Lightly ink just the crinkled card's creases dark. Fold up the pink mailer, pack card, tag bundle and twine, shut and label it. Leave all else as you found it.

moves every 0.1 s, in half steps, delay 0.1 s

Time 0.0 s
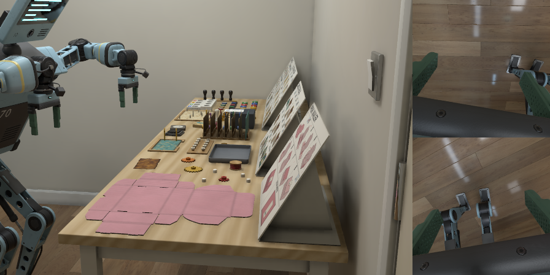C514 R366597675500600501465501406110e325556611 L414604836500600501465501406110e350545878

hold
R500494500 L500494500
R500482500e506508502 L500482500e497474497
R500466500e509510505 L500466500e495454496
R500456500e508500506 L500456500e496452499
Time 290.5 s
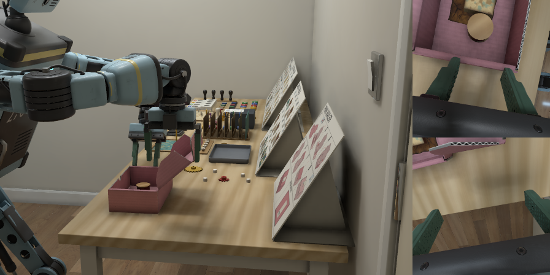C514 R481588555500600499599500488109e422540507 L455616629494588453401501513056e434556726

hold
hold
hold
hold
R508500545
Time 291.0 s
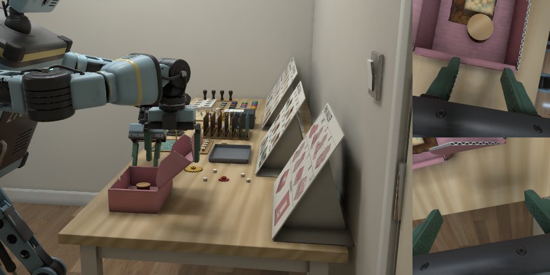C514 R481588555500600500599500488109e422540507 L455616629494587452401501513056e434556726

R514502591
R515504612500500500500 L499514502
R514504607e534498582
R511512591501502498500e525500568 L499514502
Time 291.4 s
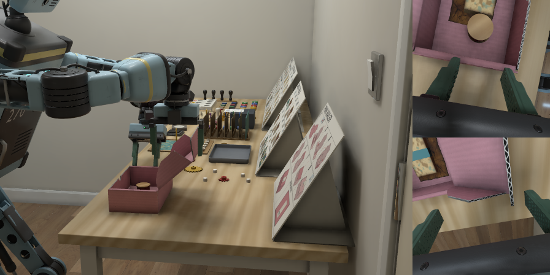C514 R484589576500600499599500488109e430540523 L455616629494588452401501513056e434556726

R504522575e519506556
R490524557
R477516541
R462502528
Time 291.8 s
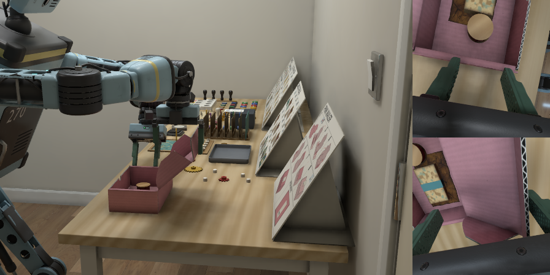C514 R482593589500600500599500487110e432542531 L456616629494587452401501513056e434556726

R447492521
R441486516
R436486513503498503494
R438486510502500504500 L499512502
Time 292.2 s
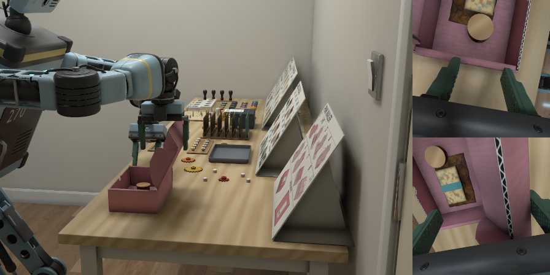C514 R471590593501600500599499487110e431542528 L456616629494588452401501513055e434556726

R437490508e494492482
R437500508501500508500 L499514502
R434510509502500514500
R434520509504500524500
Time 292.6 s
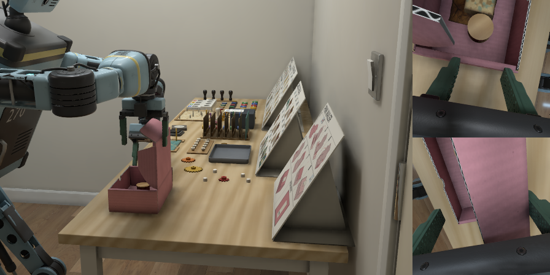C514 R457589594497600500599503487104e430541524 L456616629494588452401501513055e434556726

R437526508505500535500
R448530507504500534500
R464528507504500524478
R480518502503500513500
